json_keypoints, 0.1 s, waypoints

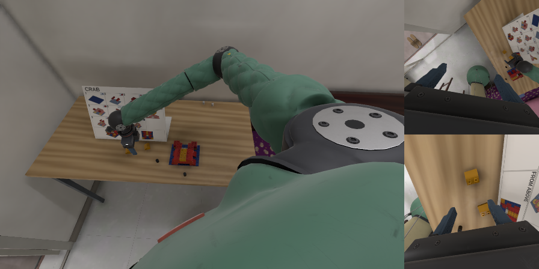R 697 -67 788, -1 0 -100, 84 -54 -1, 72. L 734 325 1314, 0 0 -100, 0 -100 0, 110. Head -39 54. Camera 122 -43 1551, 44 -37 -82, -63 -78 1
{"right": {"points": [698.2, -66.5, 908.3, 658.3, -41.9, 788.5, 736.0, -91.7, 788.0]}, "left": {"points": [734.1, 324.6, 1434.0, 733.8, 259.6, 1314.0, 733.8, 389.6, 1314.0]}, "head": [-0.683, 0.949]}

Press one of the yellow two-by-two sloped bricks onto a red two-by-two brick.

{"right": {"points": [716.3, -48.7, 899.8, 678.6, -22.3, 779.7, 754.7, -74.6, 779.8]}, "left": {"points": [733.1, 324.7, 1434.4, 732.8, 259.6, 1314.4, 732.9, 389.6, 1314.4]}, "head": [-0.666, 0.947]}
